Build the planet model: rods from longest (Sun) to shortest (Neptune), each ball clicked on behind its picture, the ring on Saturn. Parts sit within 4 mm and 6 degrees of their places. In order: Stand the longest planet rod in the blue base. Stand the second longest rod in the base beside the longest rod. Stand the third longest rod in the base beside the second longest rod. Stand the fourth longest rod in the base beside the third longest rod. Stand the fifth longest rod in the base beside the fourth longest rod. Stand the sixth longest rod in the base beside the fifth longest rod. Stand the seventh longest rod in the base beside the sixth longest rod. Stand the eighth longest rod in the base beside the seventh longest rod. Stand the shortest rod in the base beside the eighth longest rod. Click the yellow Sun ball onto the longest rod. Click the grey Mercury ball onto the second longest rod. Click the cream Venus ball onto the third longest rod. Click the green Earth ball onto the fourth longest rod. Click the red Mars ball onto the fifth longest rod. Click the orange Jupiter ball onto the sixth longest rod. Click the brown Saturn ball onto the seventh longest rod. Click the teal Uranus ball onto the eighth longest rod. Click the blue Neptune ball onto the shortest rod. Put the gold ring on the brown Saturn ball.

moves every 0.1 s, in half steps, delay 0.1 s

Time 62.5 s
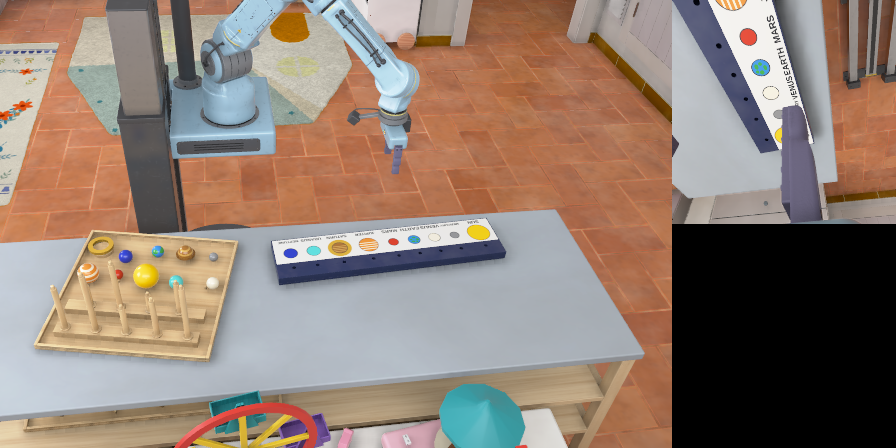C540 R546734592499600500484500599072e486636620

hold
B504500500
B514500500
B522500500
B519500500
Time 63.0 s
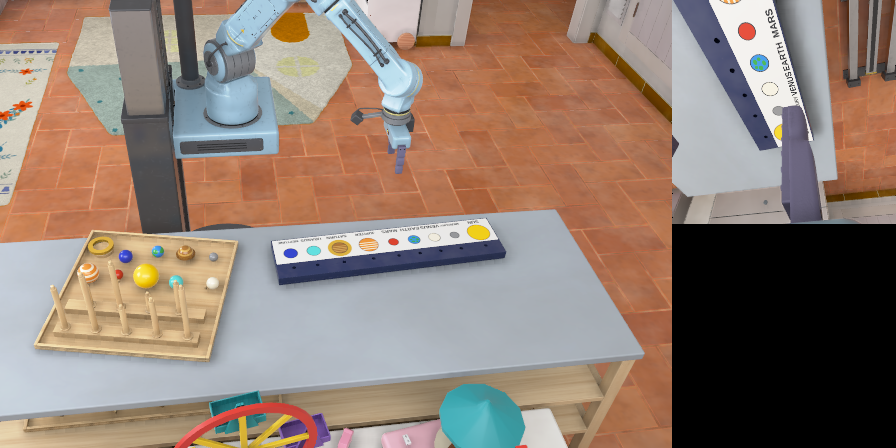C540 R552734592499600500484500599072e491636621

hold
hold
hold
hold
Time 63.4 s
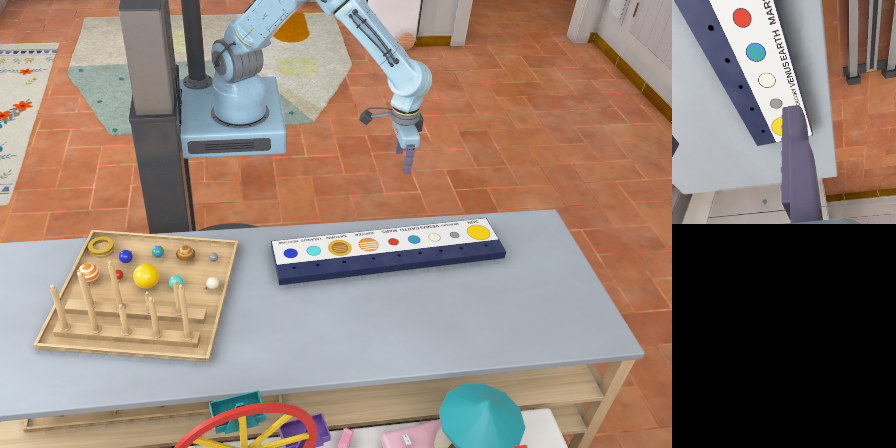C540 R554734593499600500484500599072e493636621

hold
hold
hold
R496488498500508500460
R489478494500518503460
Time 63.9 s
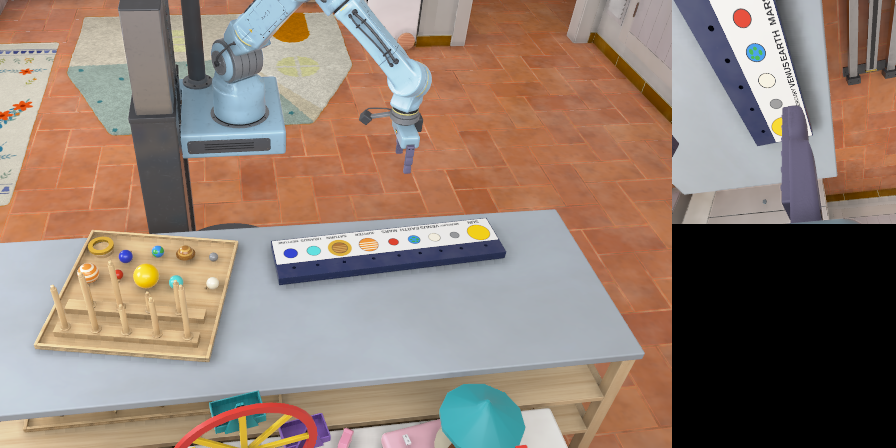C540 R553733593499600500486499599069e493636622

R475476487500526503460
R462480481500534503469
R453486474500536503500
R452492476500538503500
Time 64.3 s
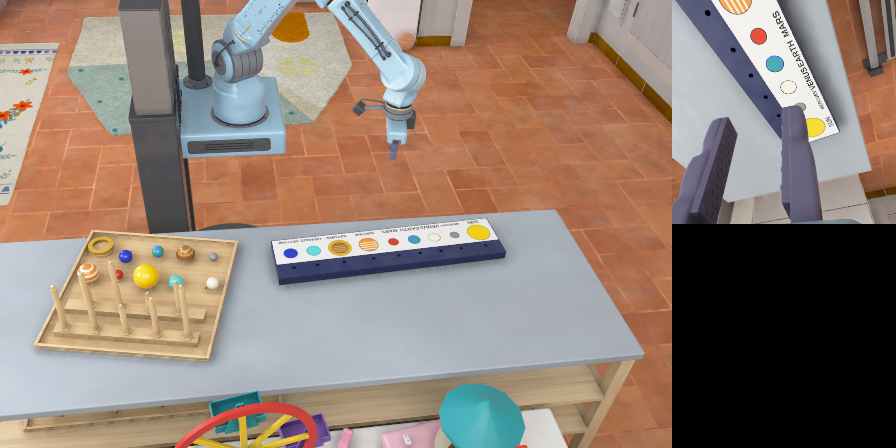C540 R546728589497600501510500600027e489633624

R451498474501538504500
R449500473503538503500
R451502474503536503500
R451502474501538504500
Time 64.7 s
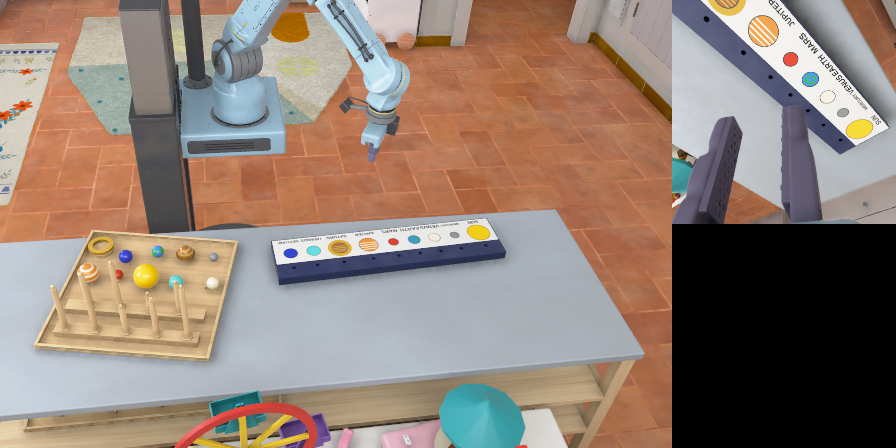C540 R535728583495600503538499593027e485631623

R452502476501538504500
R452502476501536502500
R451502474501538502500
R449502473503538503500
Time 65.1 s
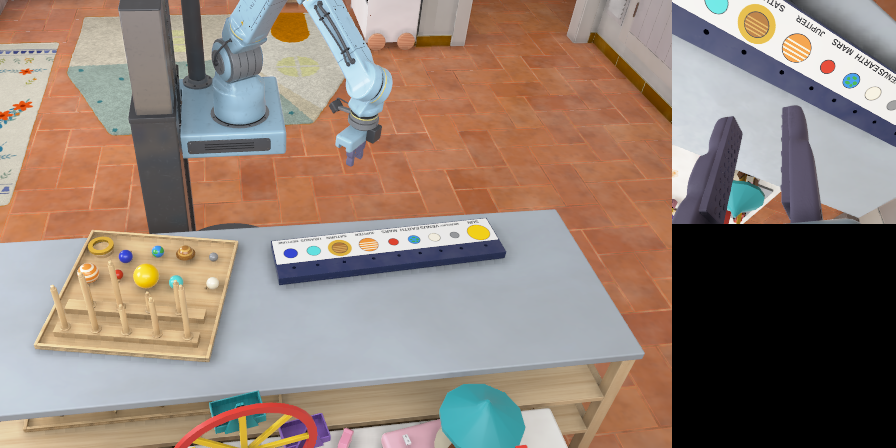C540 R524729577494600505563499578027e482630622

R451502474503536503500
R451502474503538503500
R452502476504538502500
R451502474504538502500
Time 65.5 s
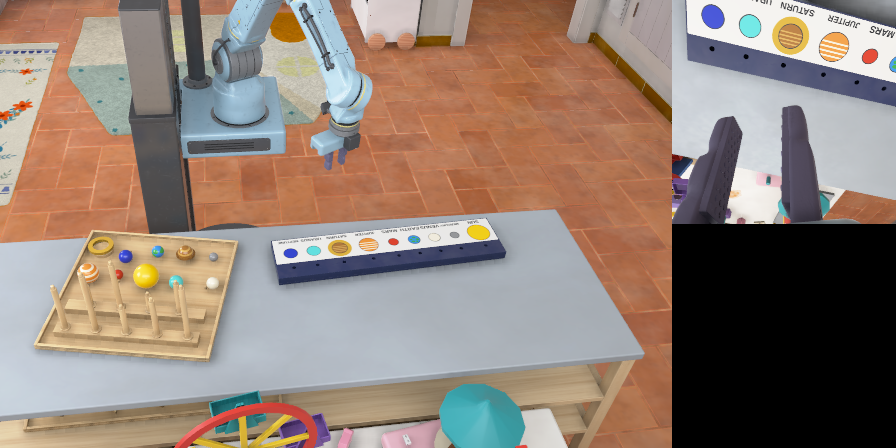C540 R515729572494599509580500560027e479630621

R451502474503536503500
R452502476503536503500
R451502474503538500500
R451502474503538500500e477502483
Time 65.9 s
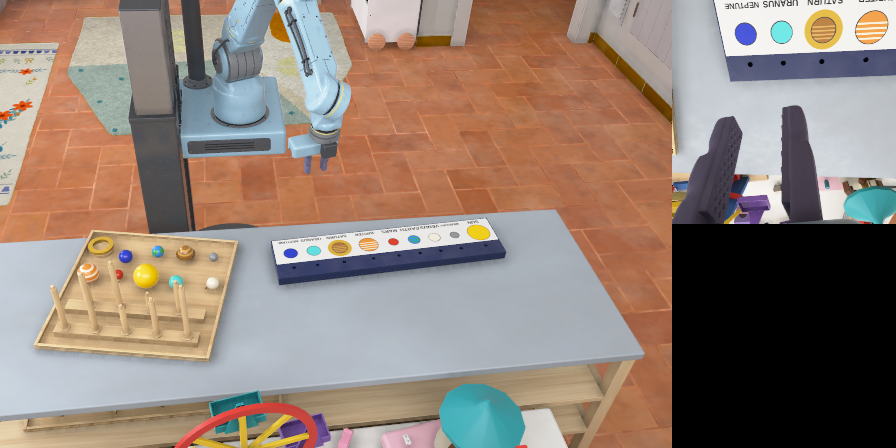C540 R503729566497599513595499531027e475630618

R452502476504538502500
R453502474504536502500
R452502476503536500500
R451502474503538500500
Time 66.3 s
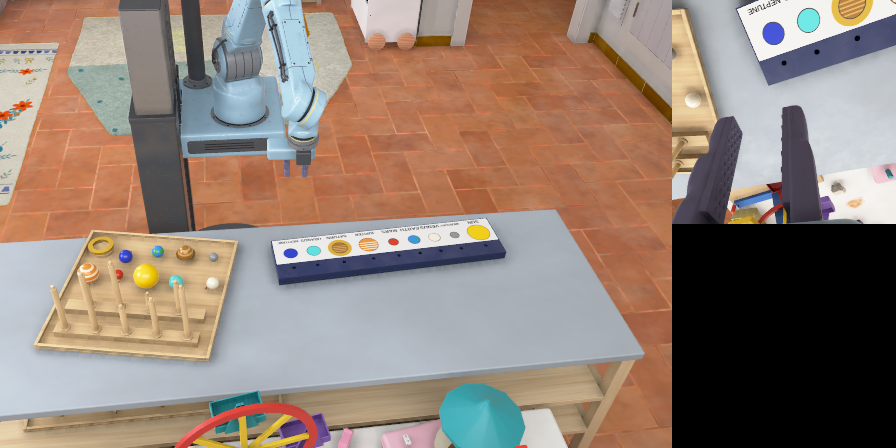C540 R493730561500599516600500503027e471631614

R451502474504538499500
R452502473504538499500
R453502474504538499500
R453502474502538499500
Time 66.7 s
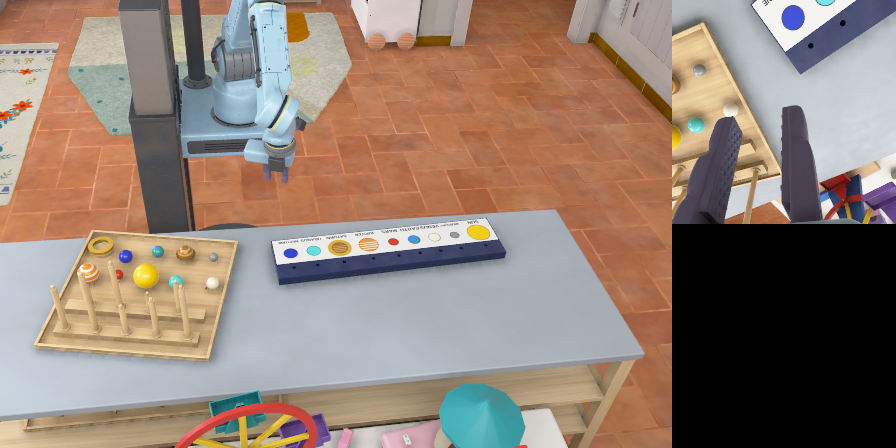C540 R483730555505598518597500478027e468632612

R452502473502538499500
R451502474504538499500
R452502473504536499500
R455502476502534499500
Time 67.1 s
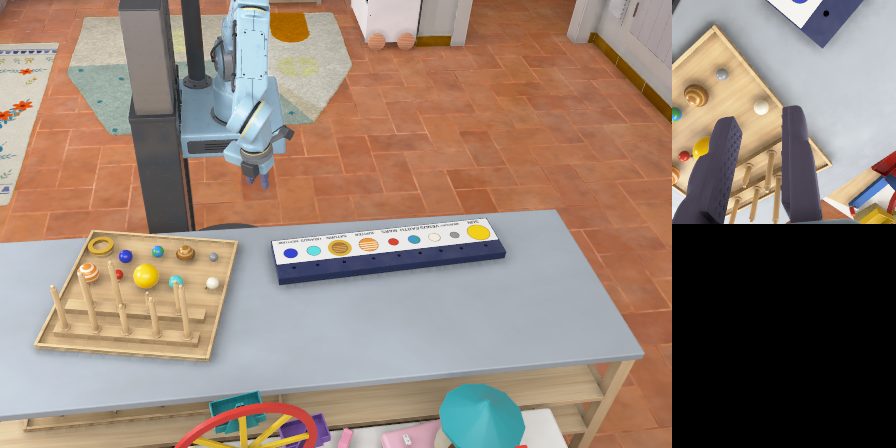C540 R472731549511598518585500448027e464635607

R471500485502522499500
R490500495
hold
hold
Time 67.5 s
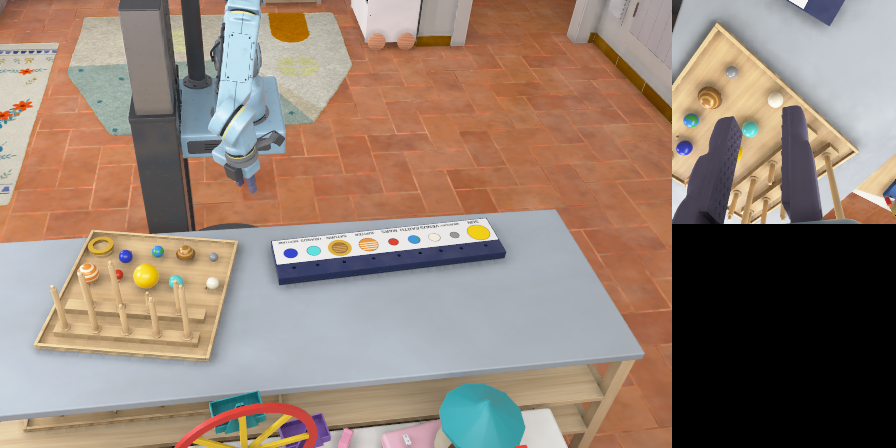C540 R468731547514597518580500440027e462635605

R481500487500516500500
R460502476502532499500
R451502471502536496500
R452502473502536496500
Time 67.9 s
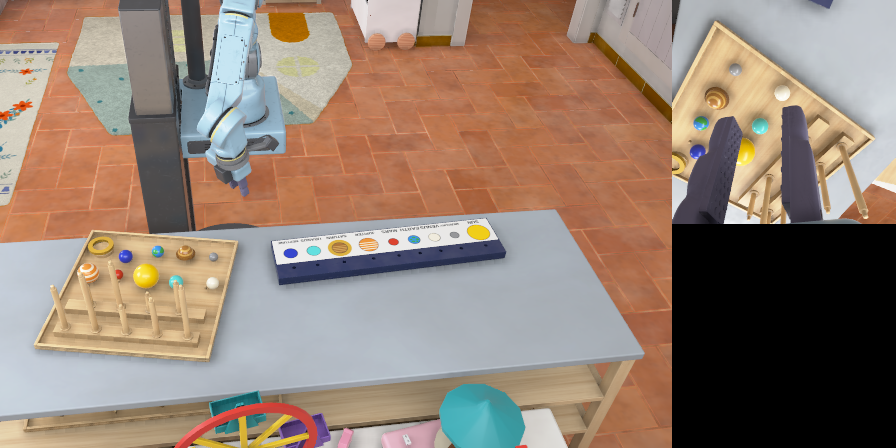C540 R461731543518597516567499426027e460637603

R452500473503538497500
R453502474503538497500
R453502474500538497500
R451502474500538497500
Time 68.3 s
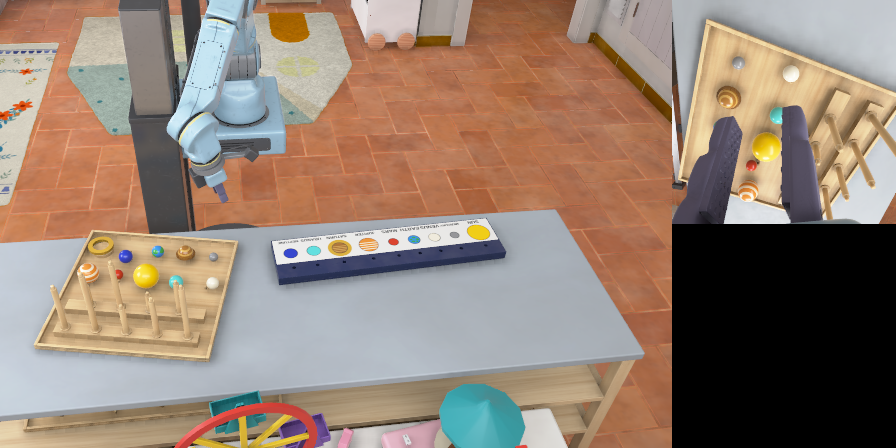C540 R451731537524597511543500410027e455640599

R451502471502538496500
R451502471502538496500
R452502473500538497500e471514485
R453502474500536497500
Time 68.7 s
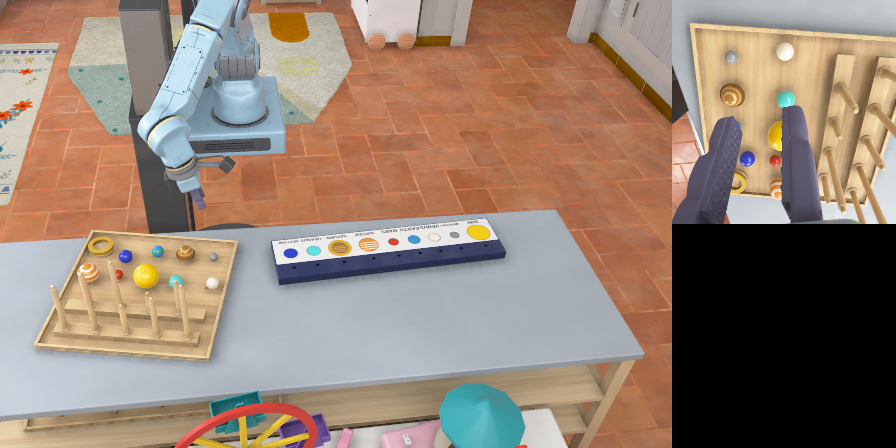C540 R442732531528596506519500402027e452643596

R452500473499536496500
R451502471499538496500
R451502471499538496500
R451502471499538496500
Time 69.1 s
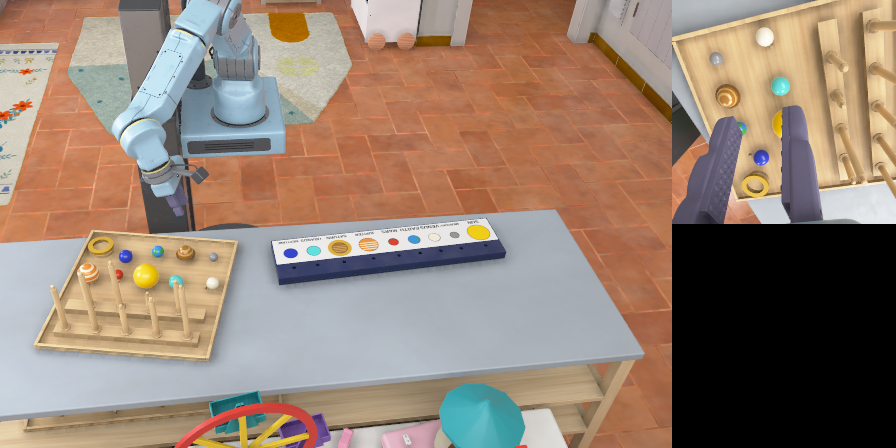C540 R431732525531595497491500400027e446646593

R451502471500538497500
R451502471499538498500
R451502471497538497500
R449502473497538497500
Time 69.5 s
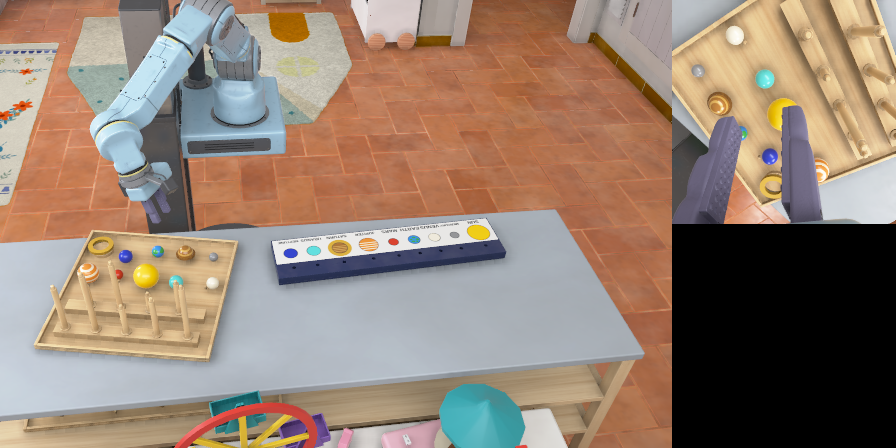C540 R419732518531594486459500409027e441651589

R452502473497536497500
R451502471497536497500
R451502471497536497500
R449502473497538497500
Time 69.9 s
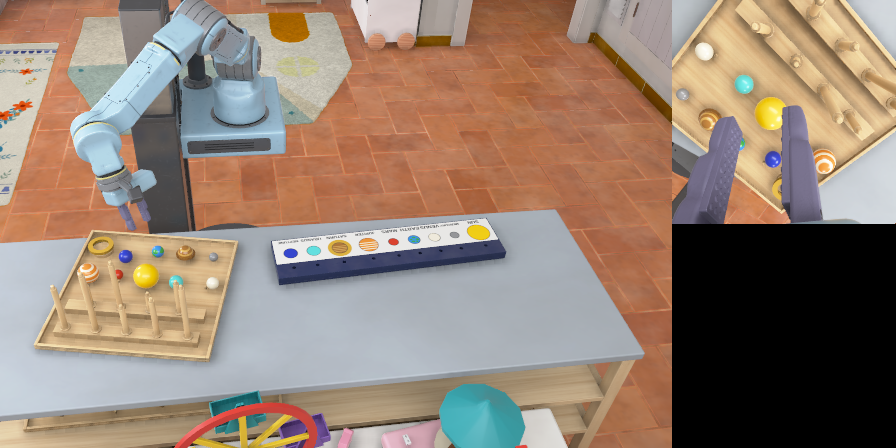C540 R410733512528593478438500422027e439654587

R452500473497538497500
R449502473496538498500
R448502471496538498500
R452504473496536498500
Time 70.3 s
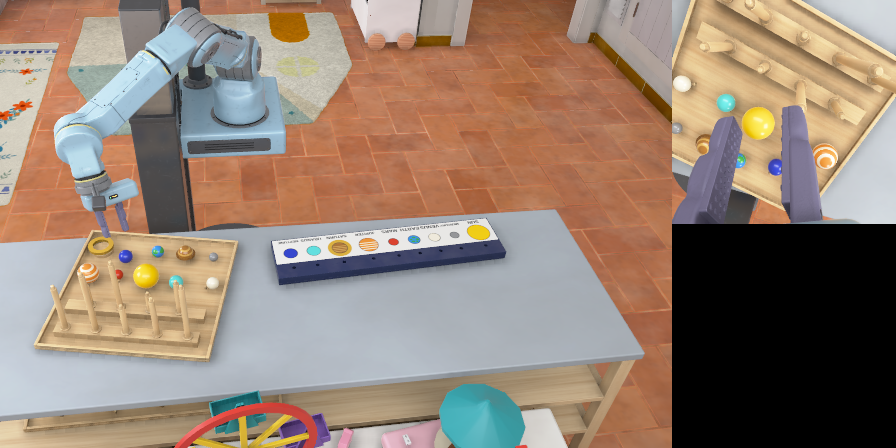C540 R397733505521592467416500446027e435661583

R452504473496536498500
R449508473496538498500
R453514474496536498500
R460518476497532500500
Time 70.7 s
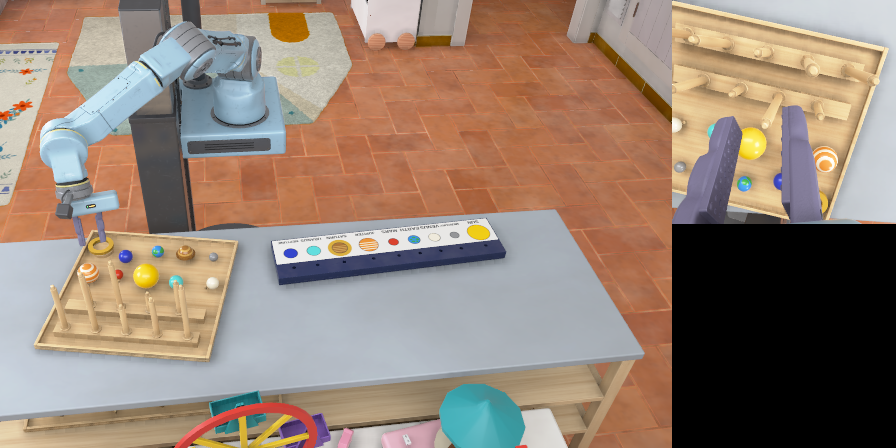C540 R388735500513591461405500468027e432666580

R474522483497526500500
R485522489497520500500
R493512495498512501500
R499504498
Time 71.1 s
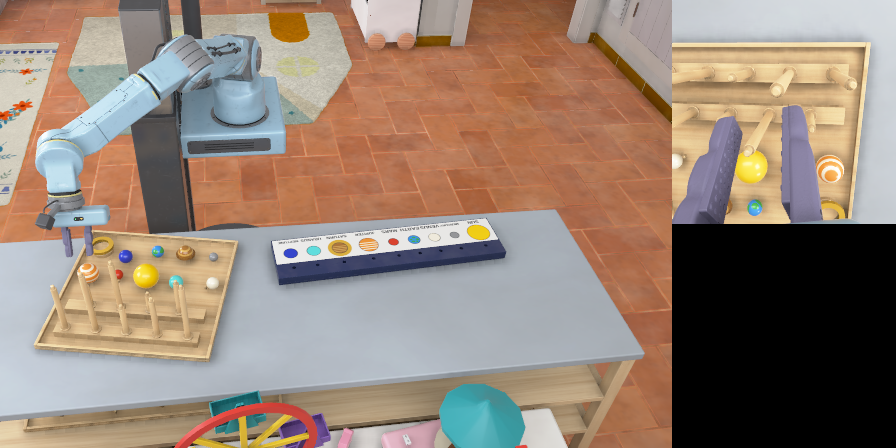C540 R383739497506591458401500486027e431672578

hold
hold
R502524490
R503550482
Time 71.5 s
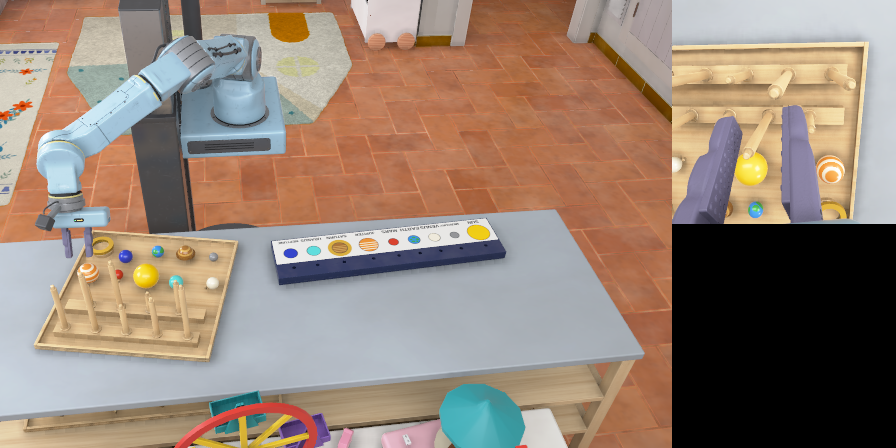C540 R383741496505591458401500487027e432674577

R503568482
R501568486
R501560492
R500544497
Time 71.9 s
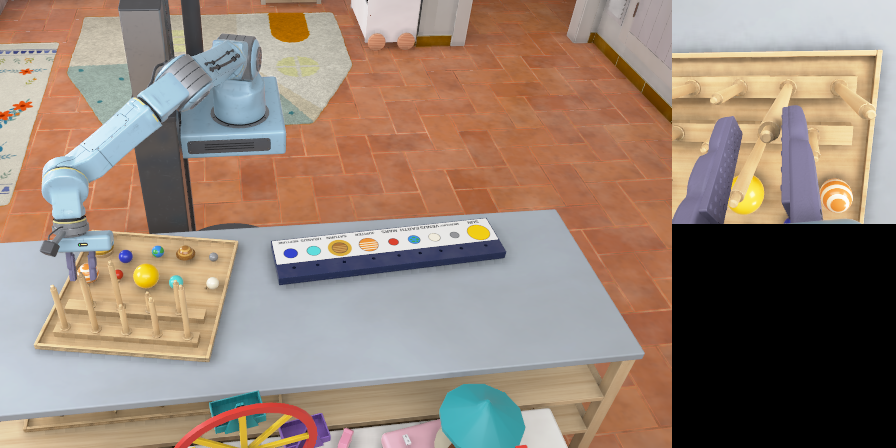C540 R383754493505591458401500487027e430681574

R504526502
R507516502
R508506501
hold
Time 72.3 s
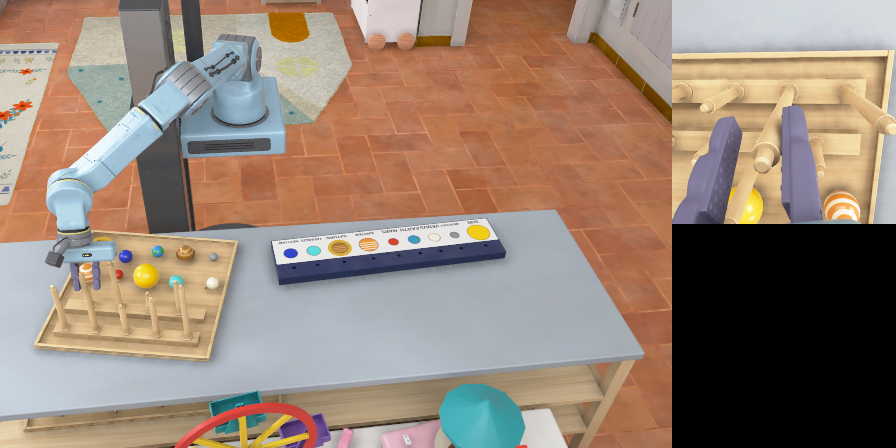C540 R384759493505591458401500487027e430685573

hold
R500500500500500500472
hold
hold
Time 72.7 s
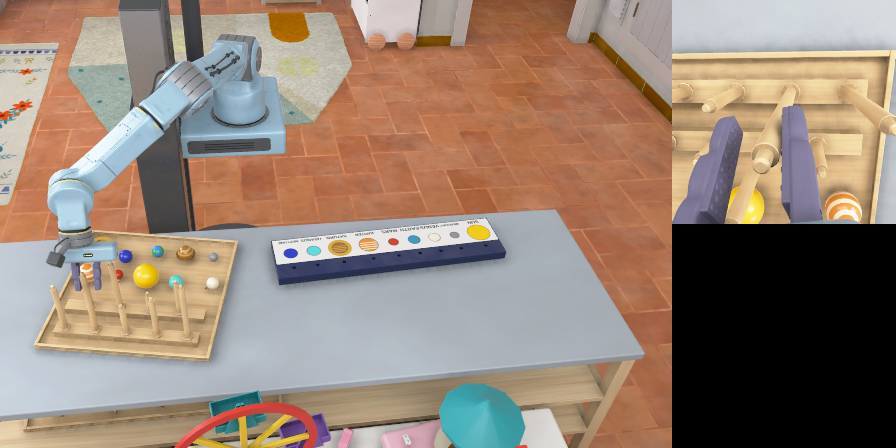C540 R384759493505591458401500487019e431684573

hold
hold
hold
hold
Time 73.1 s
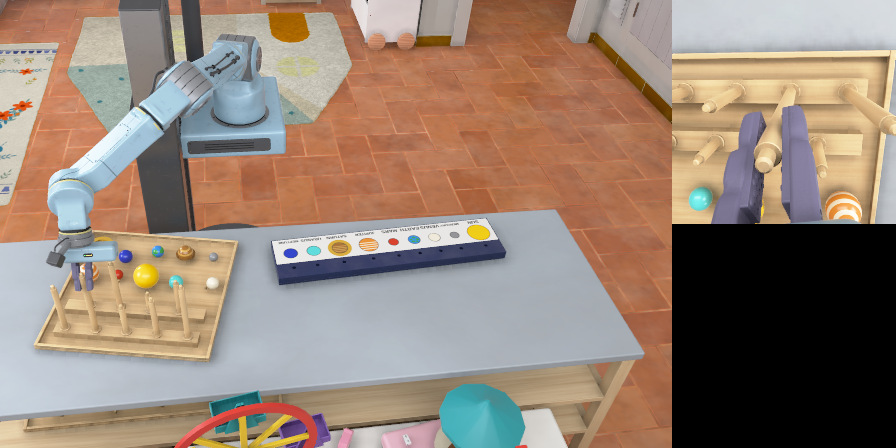C540 R384759493505591458401500487010e431684573

hold
R500482500
R500460500
R500432500500498500500
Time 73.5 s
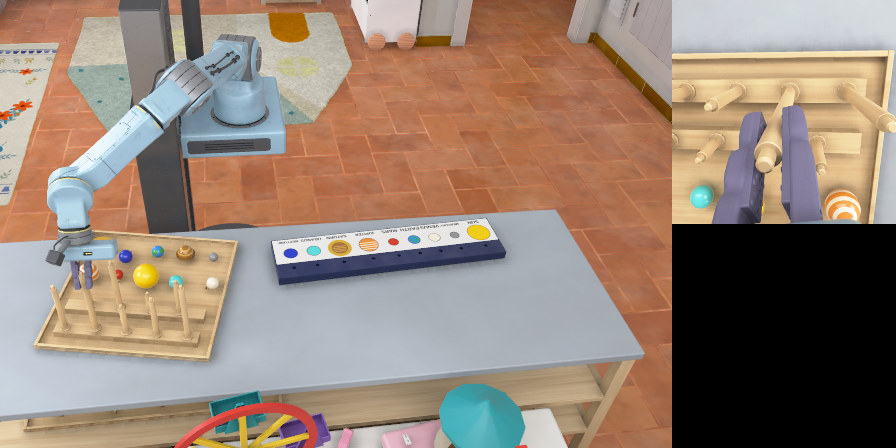C540 R384755493505591458401500486010e431682574

R503414500502496499500
R511398504502494499500
R522396510500492500500
R543406516500490500500
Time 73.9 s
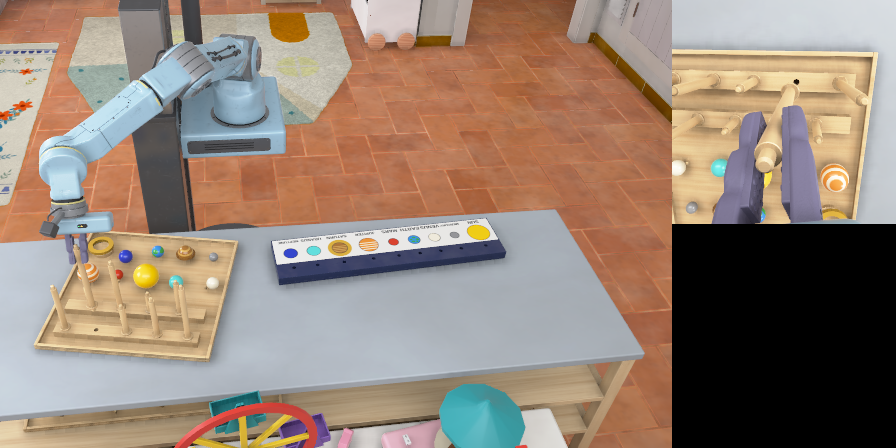C540 R387735494508591458402500482010e433671578

R564418524500490500500
R585444529500488500500
R597466535500488500500
R601490536500488500500
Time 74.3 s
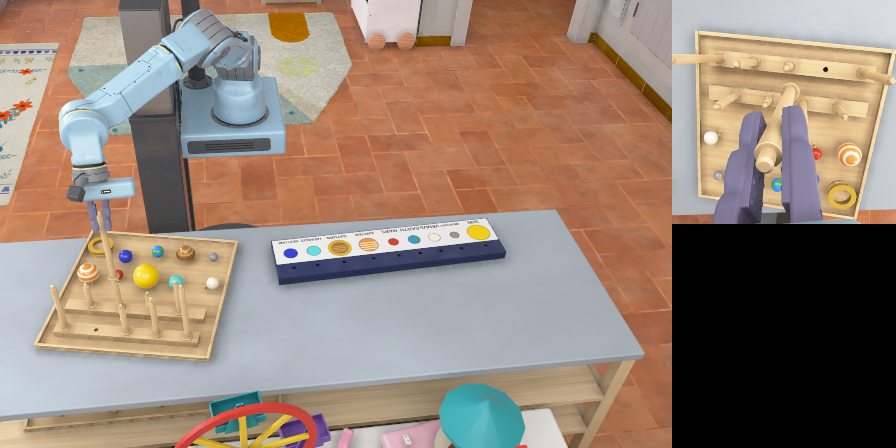C540 R404721500511590459404500474010e445656585

R605502538500486500500
R607506539502484499500
R605508538502486499500
R602508538501486502500
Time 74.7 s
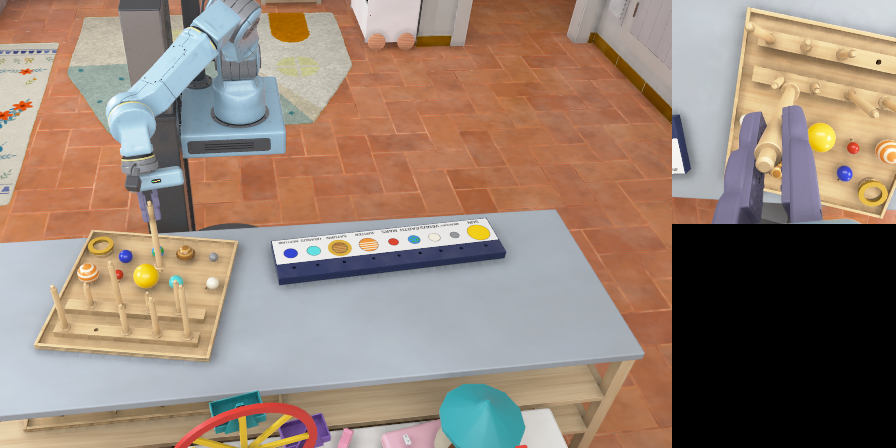C540 R427722509516590460407500463010e459647593

R607508539501484502500
R607508539500482500500
R605508538502482499500
R605508538502482499500
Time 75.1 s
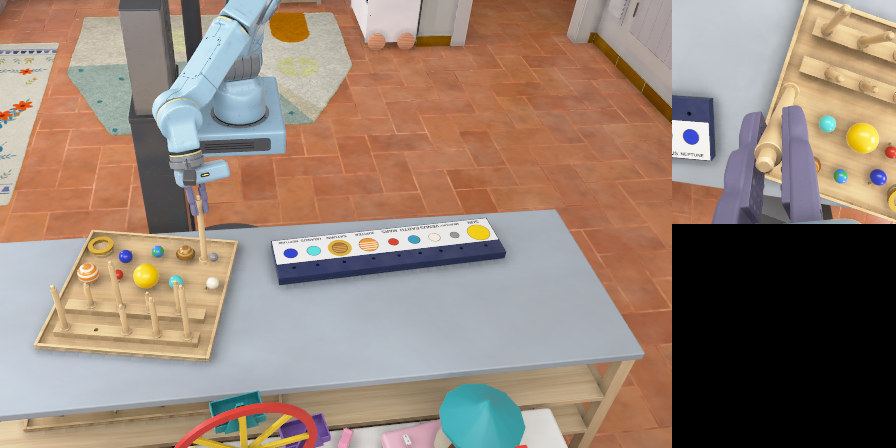C540 R447724517520591462412500453010e468642600

R602508538500484500500
R602506538500482500500
R605508538500482500500
R607508539500482500500
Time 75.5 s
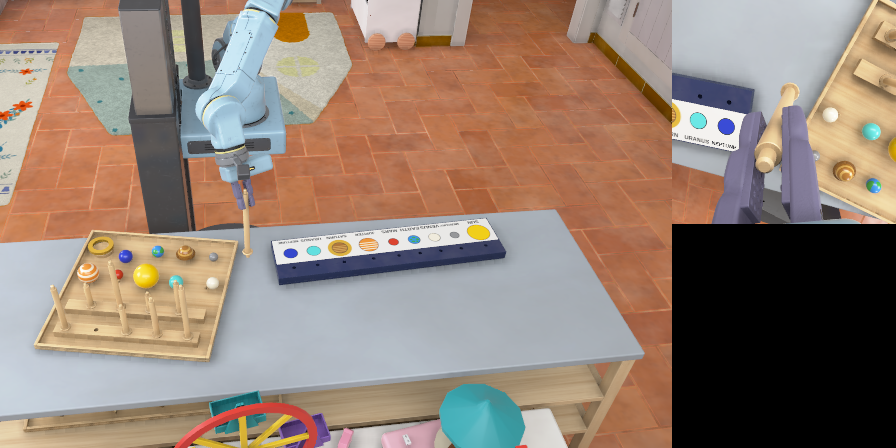C540 R473726526525591466420500440010e479637610

R604508539500482500500
R607508539502480499500
R607508539502480499500
R605506538500482500500
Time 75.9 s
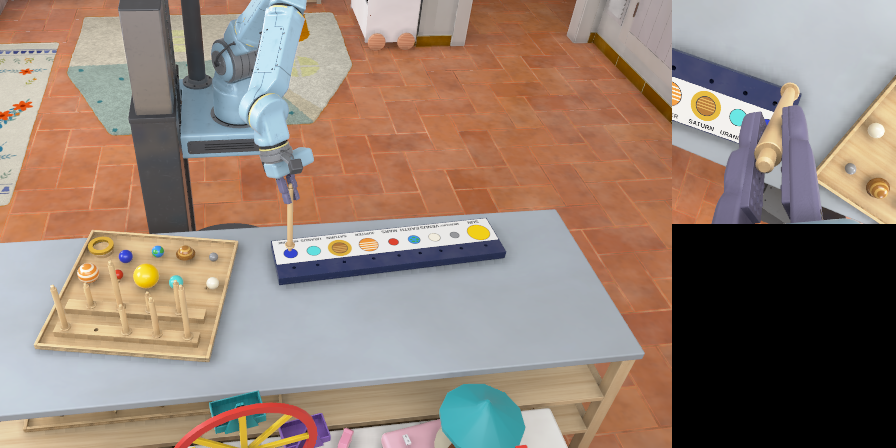C540 R496728535530591470429500429010e487635617

R607506539500482500500
R604508539500482500500e530502525
R604508539500480500500
R607506539499480498500
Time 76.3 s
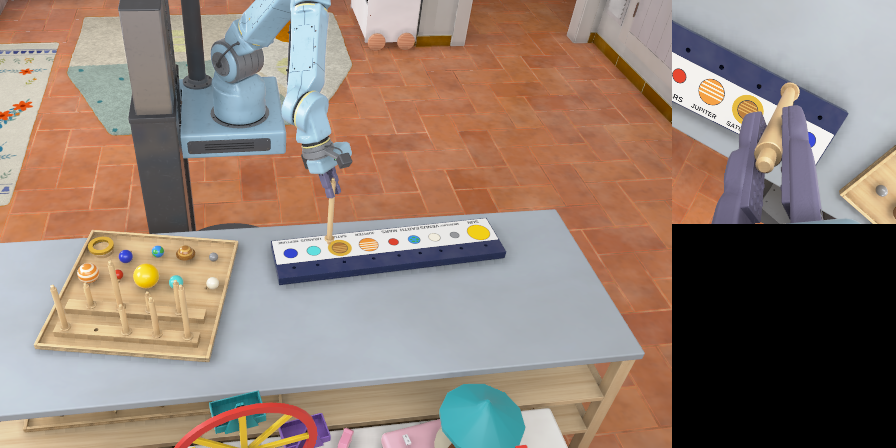C540 R516729543533591474438500421010e493636622

R608508541499482498500
R602508538500484500500
R602508538500484500500
R604508539500484500500
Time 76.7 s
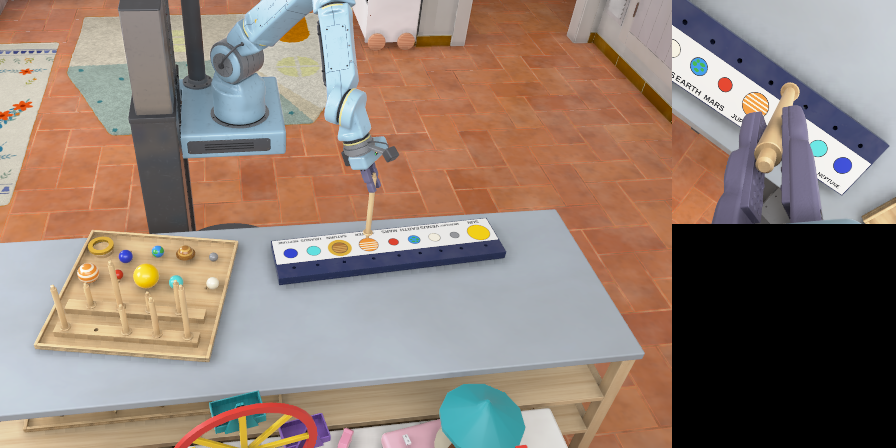C540 R542731553537591479451500413010e504639628

R605508541500484500500
R604508539502484499500
R604508539502484499500
R605508541500486500500
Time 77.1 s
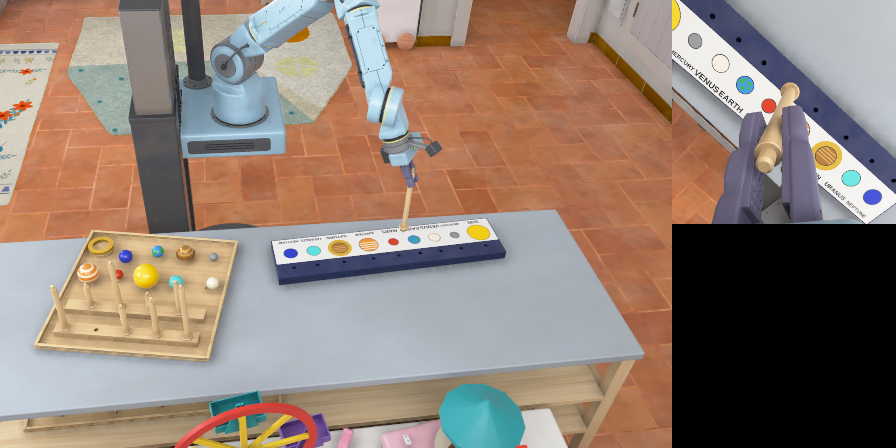C540 R562732560539591484460500408010e511644632

R605508541499486498500
R604508539499488498500
R605510538500488500500
R604516539500488500500
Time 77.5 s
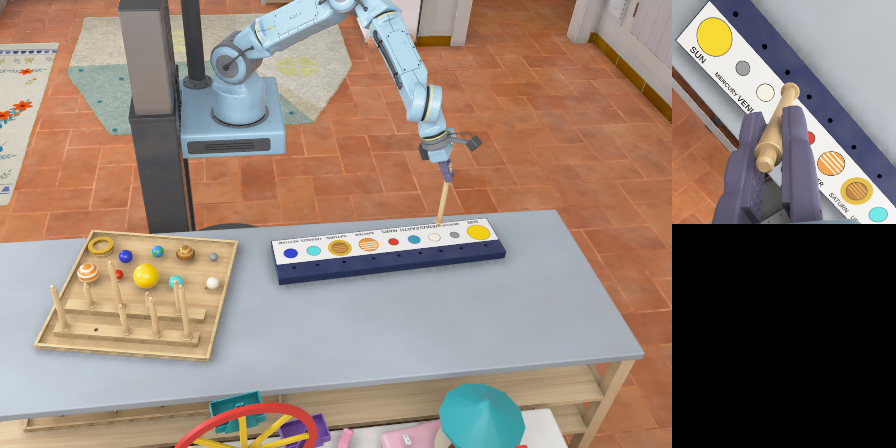C540 R588735570540591488471500404010e524655637

R600522535500490500500
R594534532499490498500
R582546524499492498500
R557550514502494499500
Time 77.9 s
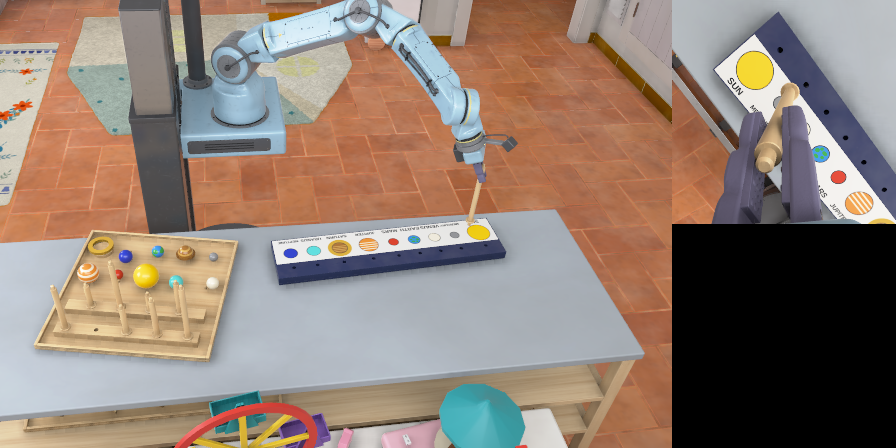C540 R608742577541591490477500403010e533670638

R534544505
R513524499
hold
R499500498
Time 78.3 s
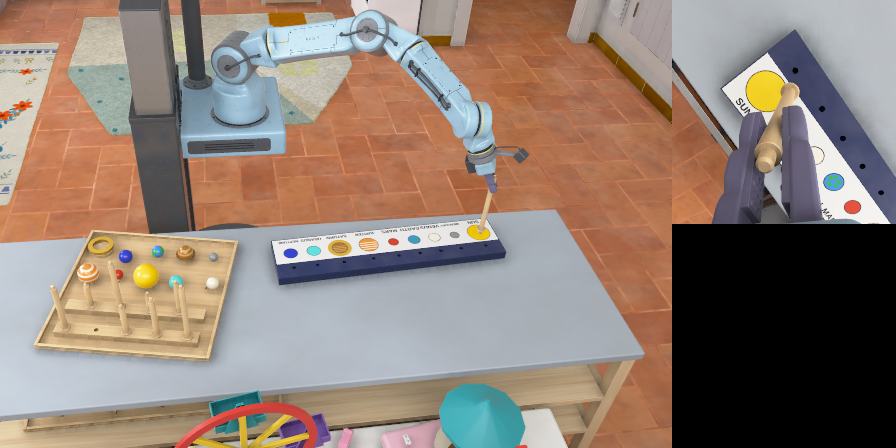C540 R612748578541591491479500402010e536676637

hold
R503504497
R518516490497500500500
R531530481
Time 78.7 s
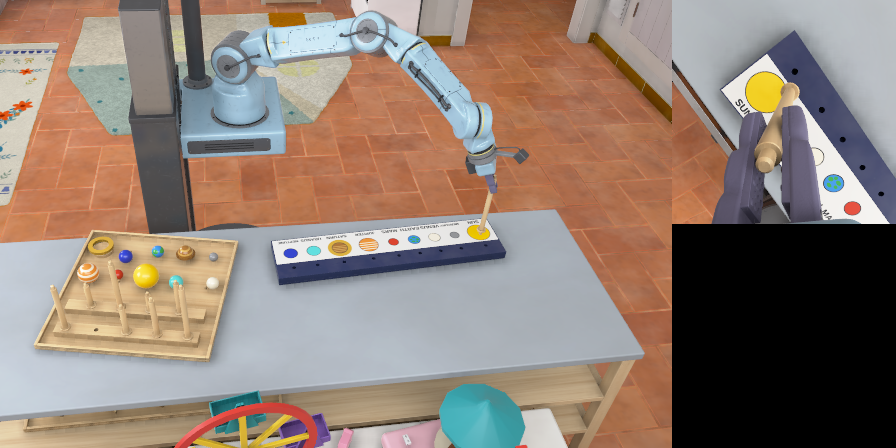C540 R614749577542590491479500402010e536679636

R524534485
R509524495
R501516502
R500516500
